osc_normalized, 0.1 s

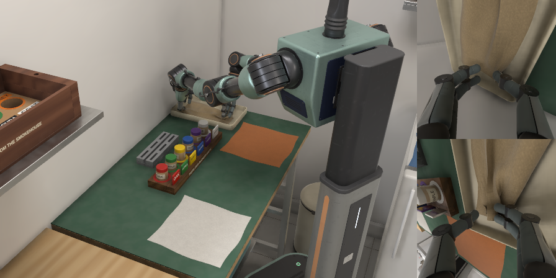R 579 -3 38, -25 45 -86, 43 -74 -51, 26, tips 0 -22 145, 12 21 147, -12 21 146. L 740 100 43, 38 -37 -85, -45 73 -51, 21, tips 0 20 145, 12 -18 146, -12 -18 147. Base. Camera -906 1147 1106, 69 -49 -54, -57 -82 2

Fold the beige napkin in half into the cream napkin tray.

[0.004, 0.000, 0.024, 0.000, 0.000, 0.000, 0.58, 0.000, 0.000, 0.000, 0.000, 0.000, 0.000, 0.000, 0.000, 0.000, -0.001, -0.001, 0.030, 0.009, 0.019, -0.013, 0.67, 0.000, 0.000, 0.000, 0.000, 0.000, 0.000, 0.000, 0.000, 0.000, 0.000, 0.000, 0.000]
